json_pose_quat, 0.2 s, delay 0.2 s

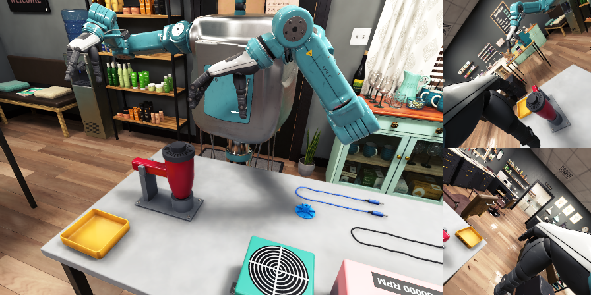R 457 -309 348, 25 7 -97, 93 25 26, 72, tips 15 -12 123, 16 105 124, 6 44 74. L 419 144 330, 7 -16 -98, -37 91 -18, 96, tips 15 12 123, 24 -105 124, 6 -106 125. Base. Camera 873 420 518, -75 -44 -48, -51 86 1
{"right": {"position": [0.457, -0.309, 0.348], "rotation": [0.079, 0.604, 0.787, 0.104], "gripper": 0.072, "thumb": [0.015, -0.012, 0.123], "index": [0.016, 0.105, 0.124], "middle": [0.006, 0.044, 0.074]}, "left": {"position": [0.419, 0.144, 0.330], "rotation": [0.020, -0.189, 0.978, -0.087], "gripper": 0.096, "thumb": [0.015, 0.012, 0.123], "index": [0.024, -0.105, 0.124], "middle": [0.006, -0.106, 0.125]}, "base": [0.000, 0.000, 0.000]}

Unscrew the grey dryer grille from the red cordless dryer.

{"right": {"rotation": [0.079, 0.603, 0.787, 0.105], "gripper": 0.071, "index": [0.016, 0.106, 0.124], "middle": [0.006, 0.043, 0.074]}, "left": {"position": [0.446, 0.065, 0.295], "rotation": [0.007, -0.070, 0.997, -0.019]}}
